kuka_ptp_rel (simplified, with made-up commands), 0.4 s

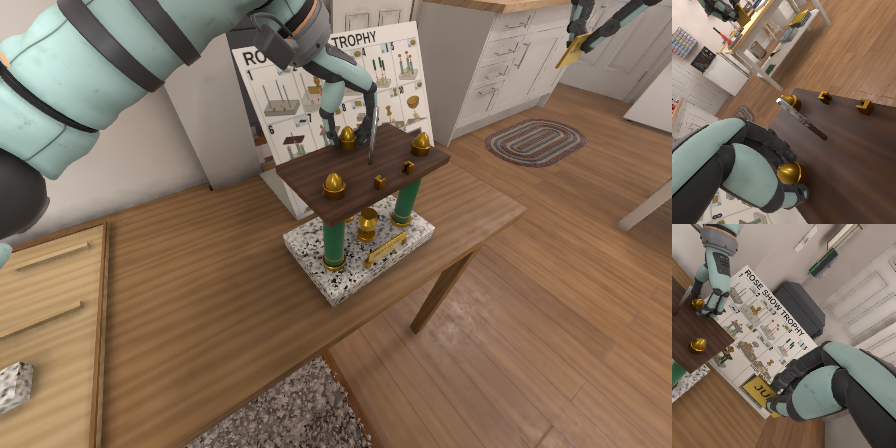R joints 124 84 -56 84 134 -93 27, 636 -261 310, 14 10 -98, 79 59 17, 0, tips 12 34 105, 20 45 105, 4 45 105. L joints 120 42 -54 72 126 -94 20, 645 -17 193, 0 1 -100, -37 93 1, 23, tips 12 -21 105, 20 -57 105, 5 -56 105. Torso joints 44. Base. Head 0 21. Camera 320 -1 368, 67 0 -74, 0 -100 0

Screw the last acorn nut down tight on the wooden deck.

R: PTP_REL {A1 -0.02, A2 -0.11, A3 -0.03, A4 -0.13, A5 -0.04, A6 0.00, A7 -0.05}
R: GRIP(0.4)
L: PTP_REL {A1 11.64, A2 2.44, A3 -17.57, A4 11.57, A5 -15.69, A6 -1.49, A7 59.18}
L: GRIP(23.4)
L: SET_index({index_x 0.0, index_y 1.6, index_z 0.0})
